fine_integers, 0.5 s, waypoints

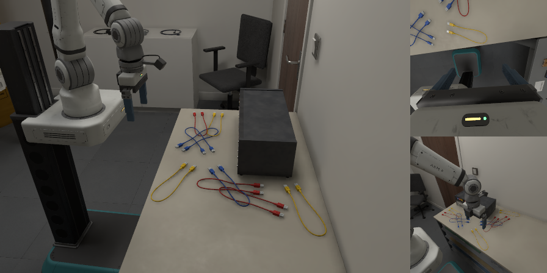R 370 -218 321, 0 0 -100, 0 -100 0, 110. Base. Camera 710 -1067 745, -13 85 -51, 99 15 -1
36980,-21833,32088,31415,1,-1,11000,0,0,0

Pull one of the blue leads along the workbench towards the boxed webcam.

36948,-21833,32083,31415,1,-1,11000,2260,0,0
